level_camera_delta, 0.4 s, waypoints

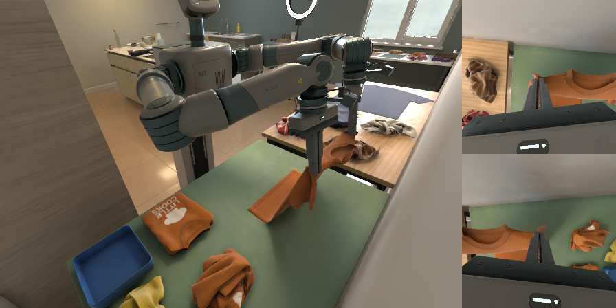R 220 378 460, 16 97 -16, -84 4 -54, 4. L 417 377 665, 16 98 -15, -51 -5 -86, 4. Base. Camera 699, -2 57 82, 100 4 0

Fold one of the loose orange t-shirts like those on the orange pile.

R520431480492498494497 L520432479493503492496 B500500500
